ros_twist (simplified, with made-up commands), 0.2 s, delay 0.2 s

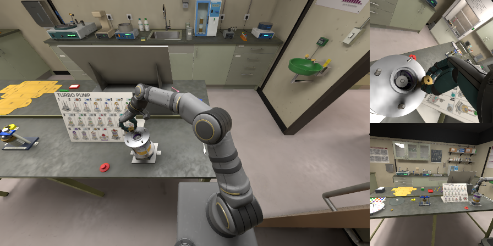R 390 429 201, -1 5 -100, -26 96 5, 21, tips 13 21 105, 21 54 105, 5 55 105. Base. Head 0 50. Camera 17 159 687, 64 0 -77, 0 -100 0

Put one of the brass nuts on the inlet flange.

twist: {linear: {x: -0.004, y: 0.000, z: -0.005}, angular: {x: 0.02, y: -0.03, z: -1.72}}
gripper: {position: 0.005}
thumb: {thumb_x: 0.001, thumb_y: -0.001, thumb_z: -0.001}
index: {index_x: 0.000, index_y: 0.000, index_z: 0.000}
middle: {middle_x: 0.000, middle_y: 0.000, middle_z: 0.000}
cmd_vel: {linear: {x: 0.000, y: 0.000}, angular: {z: 0.00}}
head: {pan: 0.00, tilt: 0.00}
